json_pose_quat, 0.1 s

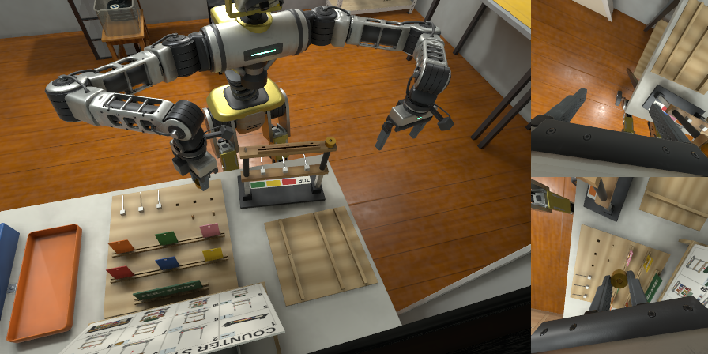R 382 -280 263, 1 0 -100, 94 35 0, 27. L 444 278 253, 0 0 -100, 0 -100 0, 110. Base. Camera 824 -310 898, -51 24 -83, 39 92 3
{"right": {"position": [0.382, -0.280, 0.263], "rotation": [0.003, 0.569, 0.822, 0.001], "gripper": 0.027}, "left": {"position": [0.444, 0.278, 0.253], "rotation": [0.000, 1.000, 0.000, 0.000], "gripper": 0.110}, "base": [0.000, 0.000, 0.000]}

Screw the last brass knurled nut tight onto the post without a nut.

{"right": {"position": [0.366, -0.236, 0.282], "rotation": [-0.003, 0.417, 0.909, 0.000], "gripper": 0.000}}
